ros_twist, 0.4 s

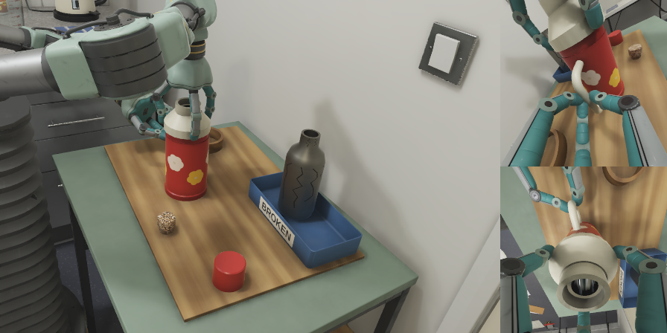R 489 -281 189, 1 0 -100, 70 -71 0, 92, tips 0 -56 146, 47 28 147, -45 26 147. L 499 -178 107, 30 -91 -27, -95 -31 0, 5, tips 0 17 145, 7 -5 144, -4 -5 143. Base. Camera 83 -1006 622, 53 65 -54, 81 -57 11

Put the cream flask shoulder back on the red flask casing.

right_twist: {linear: {x: 0.003, y: 0.000, z: -0.011}, angular: {x: 0.00, y: 0.00, z: 0.00}}
right_gripper: {position: 0.078}
right_thumb: {thumb_x: 0.000, thumb_y: 0.000, thumb_z: 0.000}
right_index: {index_x: 0.000, index_y: 0.000, index_z: 0.000}
right_middle: {middle_x: 0.000, middle_y: 0.000, middle_z: 0.000}
left_twist: {linear: {x: 0.000, y: 0.000, z: 0.000}, angular: {x: 0.00, y: 0.00, z: 0.00}}
left_gripper: {position: 0.011}
left_thumb: {thumb_x: 0.000, thumb_y: 0.000, thumb_z: 0.000}
left_index: {index_x: 0.000, index_y: 0.000, index_z: 0.000}
left_middle: {middle_x: 0.000, middle_y: 0.000, middle_z: 0.000}
cmd_vel: {linear: {x: 0.000, y: 0.000}, angular: {z: 0.000}}
